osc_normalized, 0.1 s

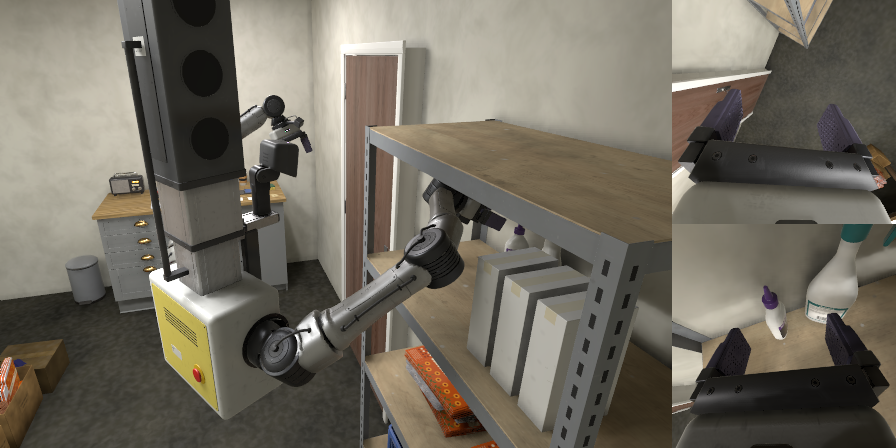R 694 -355 195, 63 -63 -45, -69 -73 4, 94. L 510 277 308, 21 -36 -91, -94 20 -29, 94. Base. Camera -424 -834 631, 66 65 -37, 70 -71 -1

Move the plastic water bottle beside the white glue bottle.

[-0.115, 0.078, -0.003, -0.016, -0.026, 0.035, -1.00, 0.000, 0.000, 0.000, 0.000, 0.000, 0.000, -1.00, 0.000, 0.000, 0.000]
